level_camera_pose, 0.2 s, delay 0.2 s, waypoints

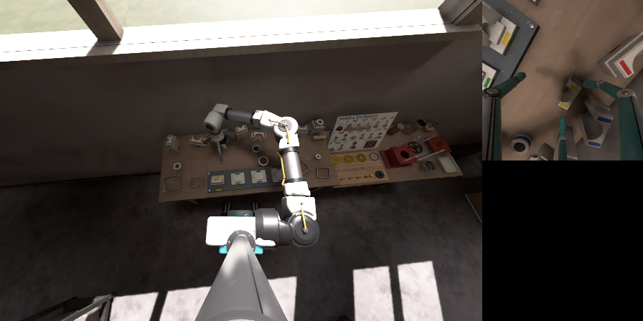R -142 973 470, 0 100 0, -16 0 99, 123, tips 0 -92 199, 48 28 199, -48 28 200. Base. Camera 1060, 0 93 36, 100 0 0
R465743367500600500484500599123t500500500i500500500m500500500 B500500500

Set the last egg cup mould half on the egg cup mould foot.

R465744368499600500484500599123t500499500
